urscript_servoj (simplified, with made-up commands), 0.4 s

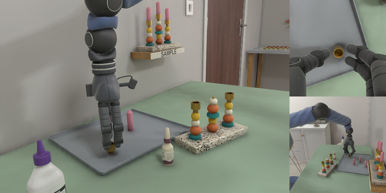R joints 111 26 -125 95 -64 17 27, 818 -149 52, -1 0 -100, -65 76 0, 34, tips 0 -29 176, 15 27 178, -15 28 178. Torso joints 473. Base. Camera 461 391 343, 40 -87 -27, -91 -41 -4
servoj([1.9348, 0.4518, -2.1742, 1.6601, -1.1119, 0.2880, 0.4659])
rq_move(199)
set_thumb([0.000, -0.029, 0.176])
set_index([0.015, 0.027, 0.178])
set_middle([-0.015, 0.028, 0.178])
set_torso([0.473])
set_base([0.000, 0.000, 0.0000])

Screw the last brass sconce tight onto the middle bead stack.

servoj([1.9101, 0.4501, -2.1765, 1.6542, -1.0999, 0.2669, 0.4653])
set_index([0.015, 0.028, 0.178])
set_middle([-0.015, 0.027, 0.178])
set_base([0.000, 0.000, 0.0003])
